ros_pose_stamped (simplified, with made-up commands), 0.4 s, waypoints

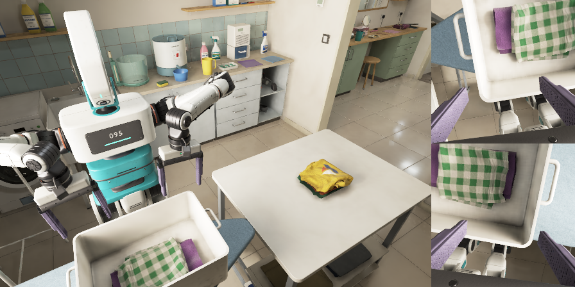R 416 -175 326, 5 9 -99, -3 -100 -9, 118. L 428 136 326, 5 -9 -99, -4 -100 9, 118. Base. Camera 1043 -75 952, -71 41 -57, 51 86 -3
right_pose: {position: {x: 0.4164, y: -0.1753, z: 0.3265}, orientation: {x: -0.998, y: 0.019, z: -0.026, w: 0.046}}
right_gripper: {position: 0.1180}
left_pose: {position: {x: 0.4275, y: 0.1365, z: 0.3260}, orientation: {x: 0.998, y: -0.017, z: 0.024, w: 0.046}}
left_gripper: {position: 0.1182}
base: {forward: 0.0000, left: 0.0000, turn_left: 0.000}

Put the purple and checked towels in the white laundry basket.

right_pose: {position: {x: 0.3574, y: -0.1737, z: 0.3367}, orientation: {x: -0.998, y: 0.013, z: -0.035, w: 0.051}}
right_gripper: {position: 0.1280}
left_pose: {position: {x: 0.3657, y: 0.1490, z: 0.3367}, orientation: {x: 0.998, y: -0.013, z: 0.033, w: 0.052}}
left_gripper: {position: 0.1280}
base: {forward: 0.0002, left: 0.0000, turn_left: 0.001}
